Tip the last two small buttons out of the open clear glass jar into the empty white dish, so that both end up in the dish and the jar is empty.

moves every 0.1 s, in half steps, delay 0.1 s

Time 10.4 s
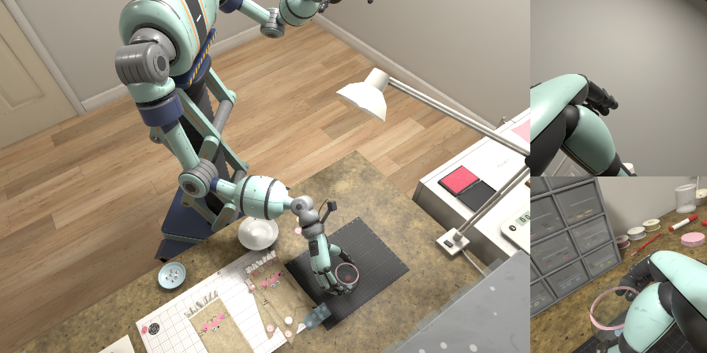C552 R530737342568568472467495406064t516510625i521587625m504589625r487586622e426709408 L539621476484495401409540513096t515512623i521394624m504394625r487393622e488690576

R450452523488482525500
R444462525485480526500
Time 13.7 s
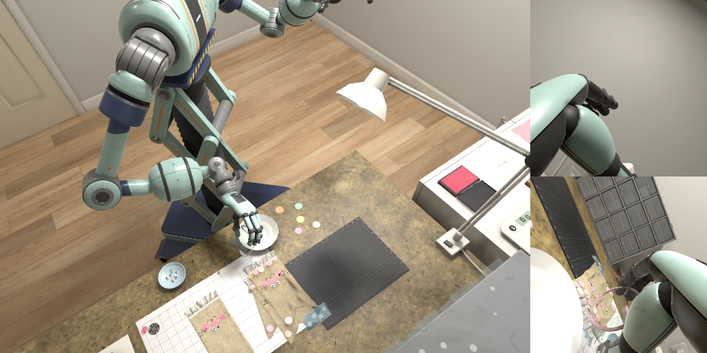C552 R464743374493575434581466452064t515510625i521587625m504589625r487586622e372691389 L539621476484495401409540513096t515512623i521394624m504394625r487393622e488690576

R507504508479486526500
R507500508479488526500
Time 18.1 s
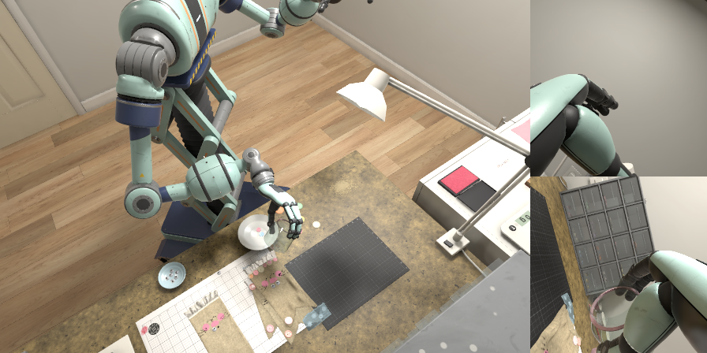C552 R492726368493567426580460456064t515510625i521587625m504589625r487586622e396699386 L539621476484495401409540513096t515512623i521394624m504394625r487393622e488690576

R531490477518512471500
R530492474518512471500
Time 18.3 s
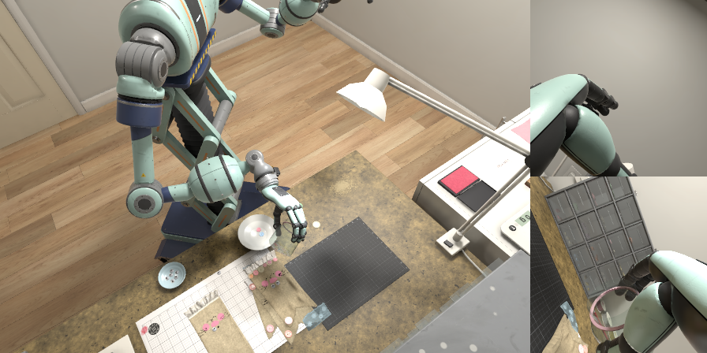C552 R497725365499574433572454448064t516510625i521587625m504589625r488586622e399700388 L539621476484495401409540513096t515512623i521394624m504394625r487393622e488690576

R531494477518512471500
R531494477518512471500
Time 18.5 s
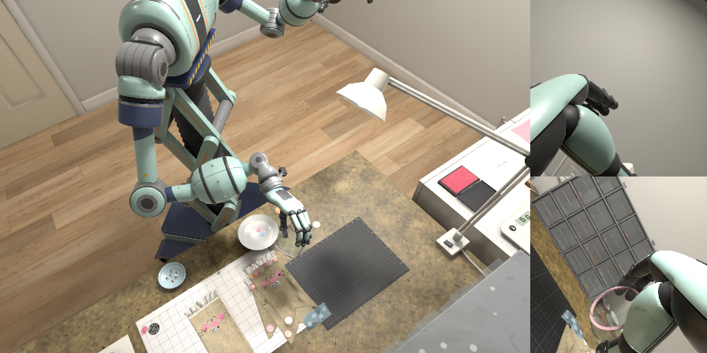C552 R501725362504578438564450441064t516510625i521587625m504589625r488586622e401701389 L539621476484495401409540513096t515512623i521394624m504394625r487393622e488690576

R531496477520512472500
R530496474518512471500
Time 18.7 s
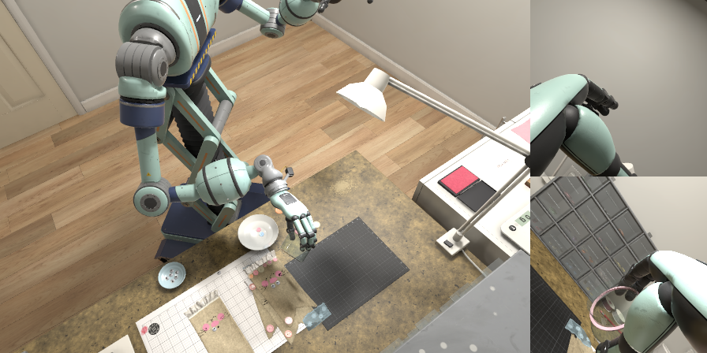C552 R505725360510582444555448434064t516510625i521587625m504589625r488586622e403703391 L539621476484495401409540513096t515512623i521394624m504394625r487393622e488690576

R529498476517514473500
R528500478518514471500
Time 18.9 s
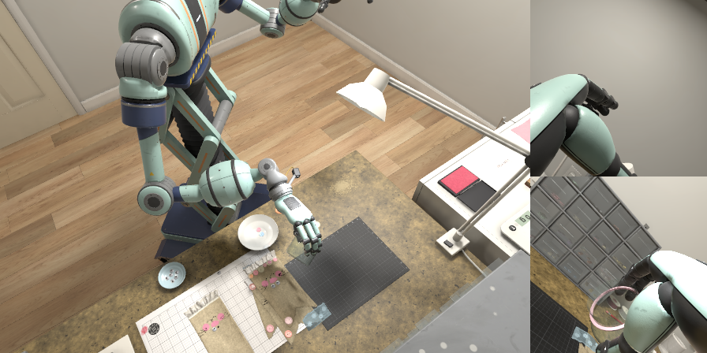C552 R508725357514584448548448430064t516510625i521587625m504589625r488586622e404703392 L539621476484495401409540513096t515512623i521394624m504394625r487393622e488690576

R527502480518512471500
R525504479517514473500
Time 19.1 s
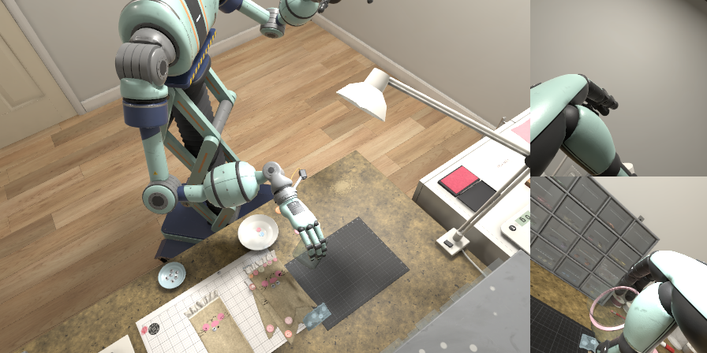C552 R512725355521586453538448424064t516510625i521587625m504589625r488586622e407704394 L539621476484495401409540513096t515512623i521394624m504394625r487393622e488690576

R525504479517514473500
R525504481518514471500
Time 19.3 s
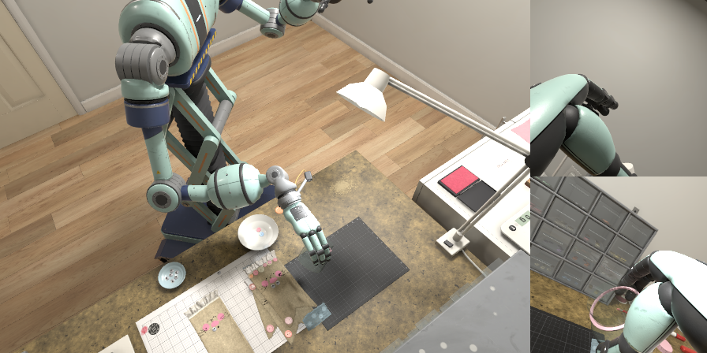C552 R516726352529586458526451417064t516510625i521587625m504589625r488586622e411706396 L539621476484495401409540513096t515512623i521394624m504394625r487393622e488690576

R525506481518514471500
R524510482517516473500
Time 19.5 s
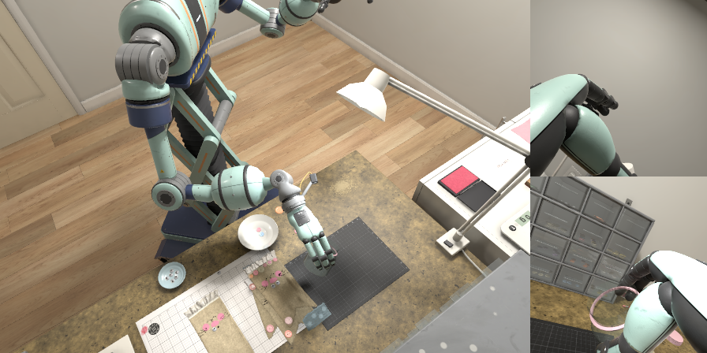C552 R520727350536585462516455412064t516510625i521587625m504589625r488586622e414707399 L539621476484495401409540513096t515512623i521394624m504394625r487393622e488690576

R523510484517516473500
R520512485517516473500
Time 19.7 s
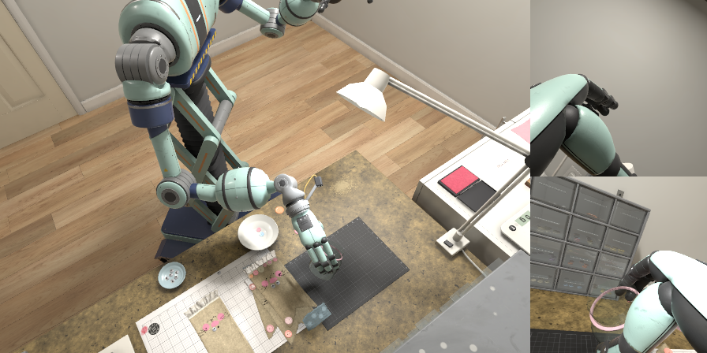C552 R523728348543584466506459409064t516510625i521587625m504589625r488586622e417708401 L539621476484495401409540513096t515512623i521394624m504394625r487393622e488690576

R518512484517516473500
R518516486517516473500
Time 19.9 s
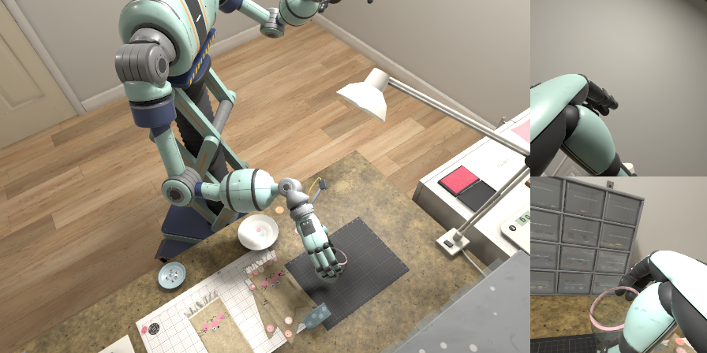C552 R526730347549581468497466406064t516510625i521587625m504589625r488586622e420708403 L539621476484495401409540513096t515512623i521394624m504394625r487393622e488690576

R516516485517516473500
R515518487517518473500
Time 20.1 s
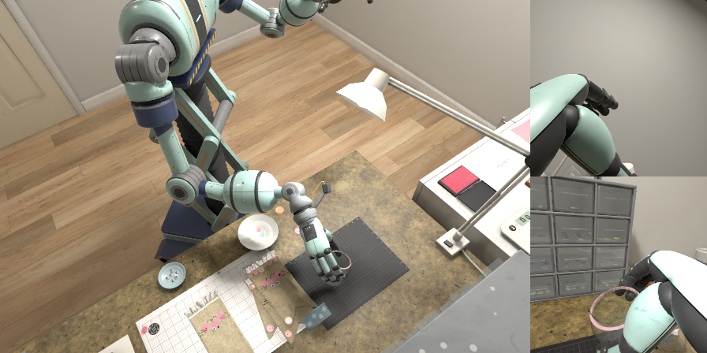C552 R528731345554579470490471405064t516510625i521587625m504589625r488586622e422709404 L539621476484495401409540513096t515512623i521394624m504394625r487393622e488690576

R514520489517518473500
R511524490517518473500
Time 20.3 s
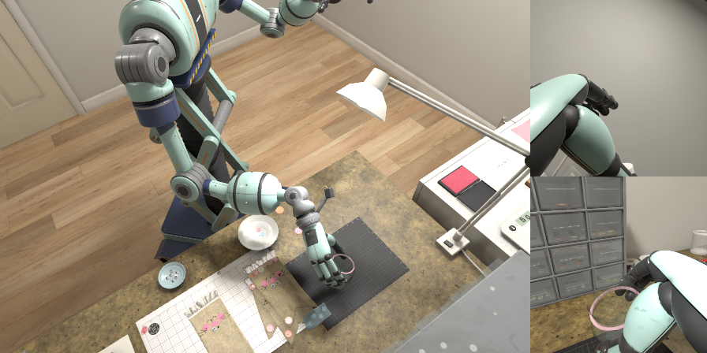C552 R530733344560575471480479404064t515510625i521587625m504589625r488586622e424709407 L539621476484495401409540513096t515512623i521394624m504394625r487393622e488690576

R511528492516518475500
R511534492513516477500
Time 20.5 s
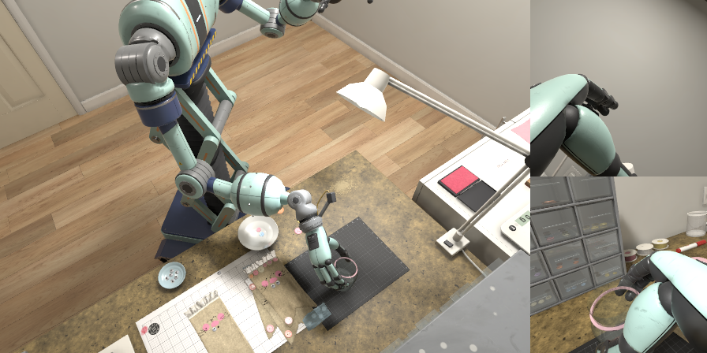C552 R532736342565570472472488405064t515510625i521587625m504589625r488586622e427709409 L539621476484495401409540513096t515512623i521394624m504394625r487393622e488690576

R510542493510512483500
R505540498507506490500
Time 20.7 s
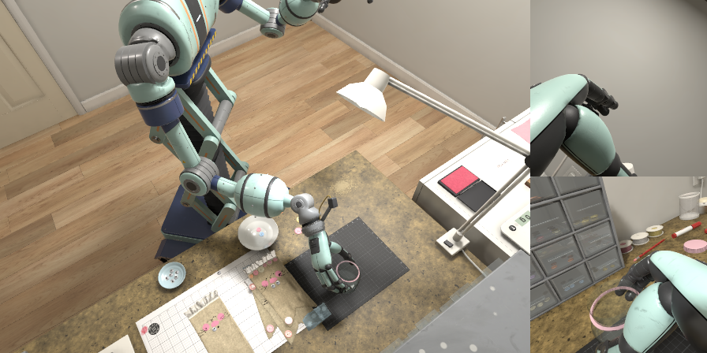C552 R534741341570565471464497407064t515510625i521587625m504589625r488586622e431709412 L539621476484495401409540513096t515512623i521394624m504394625r487393622e488690576

R500530500
R497518501
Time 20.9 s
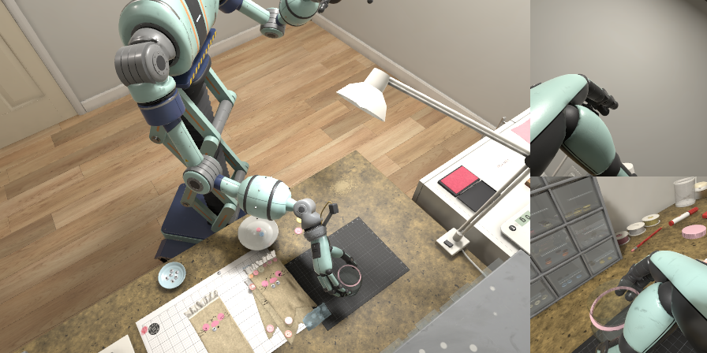C552 R534745341572563471462500407064t515510625i521587625m504589625r488586622e432709412 L539621476484495401409540513096t515512623i521394624m504394625r487393622e488690576

R497508501
R497502501
